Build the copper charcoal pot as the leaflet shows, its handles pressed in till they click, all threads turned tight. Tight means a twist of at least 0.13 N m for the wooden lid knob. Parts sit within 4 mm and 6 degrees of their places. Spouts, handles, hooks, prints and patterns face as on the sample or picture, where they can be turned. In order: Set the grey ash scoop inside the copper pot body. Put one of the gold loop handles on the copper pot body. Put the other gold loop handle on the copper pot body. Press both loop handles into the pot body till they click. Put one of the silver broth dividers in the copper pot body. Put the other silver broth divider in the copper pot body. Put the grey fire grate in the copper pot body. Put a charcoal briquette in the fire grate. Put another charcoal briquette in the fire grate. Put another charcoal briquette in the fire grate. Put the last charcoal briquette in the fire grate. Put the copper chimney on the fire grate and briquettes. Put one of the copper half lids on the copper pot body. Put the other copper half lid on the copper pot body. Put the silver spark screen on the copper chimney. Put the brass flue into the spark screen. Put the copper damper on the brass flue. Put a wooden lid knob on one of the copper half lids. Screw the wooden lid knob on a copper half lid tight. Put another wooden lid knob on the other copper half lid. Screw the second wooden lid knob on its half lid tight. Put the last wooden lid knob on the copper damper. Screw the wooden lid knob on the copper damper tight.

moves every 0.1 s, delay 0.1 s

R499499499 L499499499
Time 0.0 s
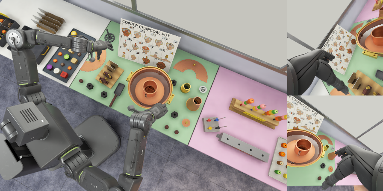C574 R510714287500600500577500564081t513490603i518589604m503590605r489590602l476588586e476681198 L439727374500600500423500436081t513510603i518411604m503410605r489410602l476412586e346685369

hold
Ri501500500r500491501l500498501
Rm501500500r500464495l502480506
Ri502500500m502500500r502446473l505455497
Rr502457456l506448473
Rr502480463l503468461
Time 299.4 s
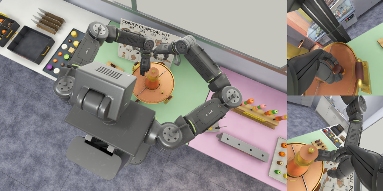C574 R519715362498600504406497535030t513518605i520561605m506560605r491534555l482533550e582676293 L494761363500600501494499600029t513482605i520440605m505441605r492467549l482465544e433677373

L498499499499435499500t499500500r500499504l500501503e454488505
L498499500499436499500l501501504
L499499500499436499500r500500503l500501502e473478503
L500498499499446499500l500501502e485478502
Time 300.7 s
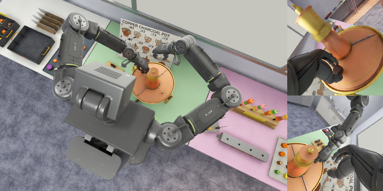C574 R518715363498600504406497535030t513518605i520561605m506560605r491534555l482533550e582676293 L494761363501600500408501538025t513480605i520442605m505442605r492466555l482467550e418668374

L499500498t500501500i500505500m500505500
L499501499500505500500t500497499i500501499m500501499
L499501499500521501500t501492498i499503499m500502499r500500499l500500499e494525497
L498501499501540501500t501485496i499504498m500503498r500500497l501500498
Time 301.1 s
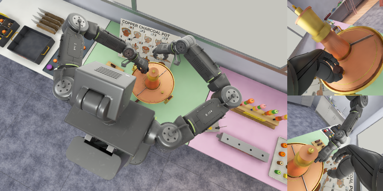C574 R518715363498600504406497535030t513518605i520561605m506560605r491534555l482533550e582676293 L494761363501600500408501540023t513480605i520445606m505445605r492466555l482467550e417669374

L499500499500555500500t501485496i499506498m500505498e516532496
L499499499500561499500m500506498l501500498
L500499499500563499500t500488497r500500498l500500498
L500499498500564500500i499506499r499500498e551510495
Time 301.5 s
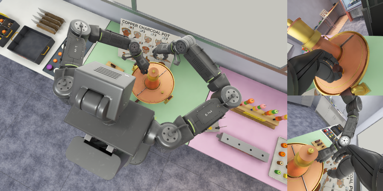C574 R518715363498600504406497535030t513518605i520561605m506560605r491534555l482533550e582676293 L493762363500600501440500580020t514477604i520445605m505444605r492466553l483467548e420678373

L500499498500564501500r499500498l500500498
L500499498500561501500e558493491
L500499498501543501500t499488497r500500498l500499498
L500498499501524500500e529490496
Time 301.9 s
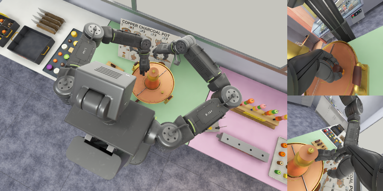C574 R518715363498600504406497535030t513518605i520561605m506560605r492534555l482533550e582676293 L494762363501600499515501599020t514477604i520445605m505444605r491466550l482467545e440680371

hold
Lt498492498i500504499m500504499r500499498l500499499
Lt498491498
Lt499492498l500499499
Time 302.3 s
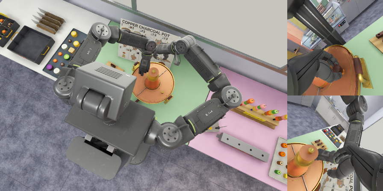C574 R518715362498600504406497535030t513518605i520561605m506560605r492534555l482533550e582676293 L494762362501600500528500596020t513477604i520445605m505444605r492466548l482466544e442678371

Lt500496499i499502499m500502499
Lt501500500i499500500m500501500r500501501l500501501
L499498499501499500500t500501500i500499500m500499500l500501501
L500498498500498500500t500501500i500498500m500498500
L500498498500487500500t500502500i500498500m500498500
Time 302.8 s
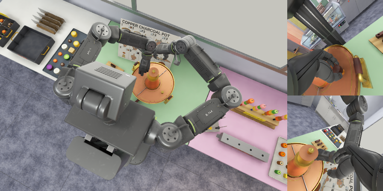C574 R518715362498600504406497535030t513518605i520561605m506560605r491534555l482533550e582676293 L494761363501600500528500596023t513479605i520444605m505443605r492466548l481466544e442678371

L500499498500468500500t500502500i500497500m500497500
L499499498500451500500t500503500i500497500e463498508
L498500499500440500500
L498499499499437500500e454491507
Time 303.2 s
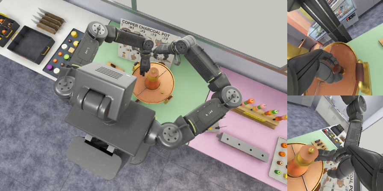C574 R519715362498600504406497535030t513518605i520561605m506560605r492534555l482533550e582676293 L494761362500600501500499600028t513481605i520441605m505440605r492466549l481466544e436678372

L498499499499435499500m500499500r500500503l501500501
L499499500499435499500
L499499499500435499500i500499500r500501503l501501504e472478502
L500498499499446499500r500500502l500501504
